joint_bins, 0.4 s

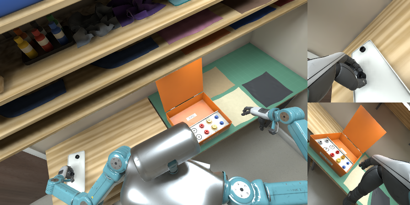R joints 90 77 -76 106 105 -63 -24, 471 -327 262, 0 0 -100, 63 78 0, 96, tips 15 -12 123, 21 106 124, 4 106 125. L joints -45 22 82 69 82 -58 -50, -58 718 19, 0 0 -100, -72 -69 0, 20, tips 16 -29 124, 21 -65 125, 4 -64 125. Torso joints 307. Base. Camera -56 -77 1178, 48 29 -83, 29 -94 -16

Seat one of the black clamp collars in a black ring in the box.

128 128 128 128 128 128 128 255 128 128 128 128 128 128 128 128 128 114 125 135 155 128 118 150 14 128 128 128 128 128 128 128 128 128 128 128 128 128
